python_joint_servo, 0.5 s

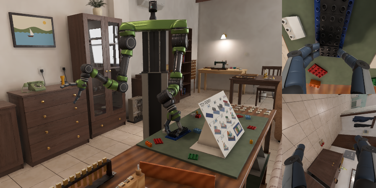R joints 44 7 120 0 -109 1, 465 -593 1056, 61 -60 -52, 36 -38 85, 126, tips 0 -75 146, 12 74 147, -12 74 147. L joints -13 22 71 -36 -79 -109, 621 160 842, -2 -2 -100, 57 82 -3, 41, tips 0 29 145, 12 -29 146, -12 -29 146. Torso joints 682. Base. Camera 1843 133 1350, -97 -14 -20, -13 99 -3
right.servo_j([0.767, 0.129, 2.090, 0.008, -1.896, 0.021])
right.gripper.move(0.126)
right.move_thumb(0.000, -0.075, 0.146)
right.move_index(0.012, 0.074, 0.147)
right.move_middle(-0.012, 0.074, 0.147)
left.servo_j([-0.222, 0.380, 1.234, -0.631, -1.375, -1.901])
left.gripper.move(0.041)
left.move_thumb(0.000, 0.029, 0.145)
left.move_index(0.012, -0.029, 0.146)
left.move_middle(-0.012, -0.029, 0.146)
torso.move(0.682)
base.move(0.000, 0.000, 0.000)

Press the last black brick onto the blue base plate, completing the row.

right.servo_j([0.761, 0.134, 2.085, 0.005, -1.898, 0.024])
left.servo_j([-0.223, 0.384, 1.194, -0.637, -1.348, -1.880])
left.gripper.move(0.026)
left.move_thumb(0.000, 0.002, 0.135)
left.move_index(0.012, -0.008, 0.140)
left.move_middle(-0.012, -0.008, 0.140)
torso.move(0.681)
